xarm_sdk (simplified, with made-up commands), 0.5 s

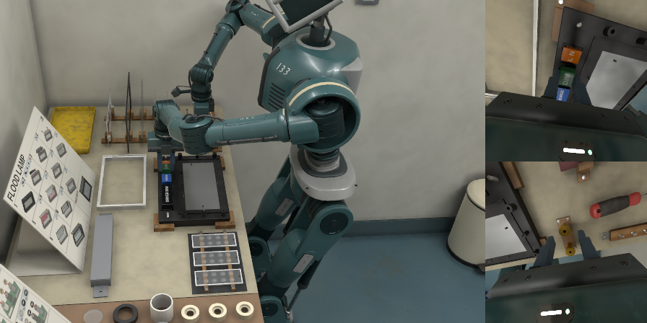R 303 -292 85, 1 0 -100, -1 -100 0, 44. L 420 -114 60, 0 1 -100, -100 -1 0, 25. Base. Camera 428 1299 1124, -14 -79 -59, -99 13 7
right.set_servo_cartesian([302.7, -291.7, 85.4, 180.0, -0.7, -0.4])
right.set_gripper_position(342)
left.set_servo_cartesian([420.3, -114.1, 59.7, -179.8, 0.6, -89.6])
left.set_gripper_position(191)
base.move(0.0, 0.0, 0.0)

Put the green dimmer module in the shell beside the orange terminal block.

right.set_servo_cartesian([302.7, -291.7, 85.5, 180.0, -0.7, -0.4])
left.set_servo_cartesian([420.1, -113.9, 48.2, -179.6, 0.3, -89.3])
left.set_gripper_position(101)
base.move(0.1, 0.0, 0.0)
